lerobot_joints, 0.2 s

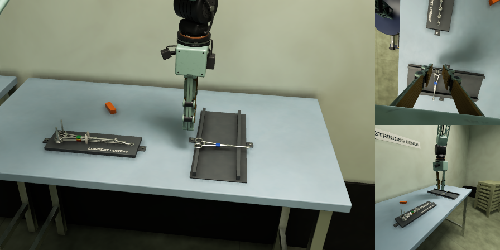R joints 33 42 104 1 35 55, 671 -419 110, -1 2 -100, 100 0 -1, 35. Torso joints 156. Camera -389 -515 746, 85 8 -53, 11 -99 3
{"j1.pos": 33.5, "j2.pos": 42.4, "j3.pos": 103.7, "j4.pos": 1.2, "j5.pos": 34.8, "j6.pos": 55.4, "grip.pos": 20, "t1.pos": 156.2}

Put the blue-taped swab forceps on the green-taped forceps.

{"j1.pos": 36.3, "j2.pos": 44.5, "j3.pos": 99.6, "j4.pos": -0.2, "j5.pos": 36.1, "j6.pos": 53.7, "grip.pos": 20, "t1.pos": 156.2}
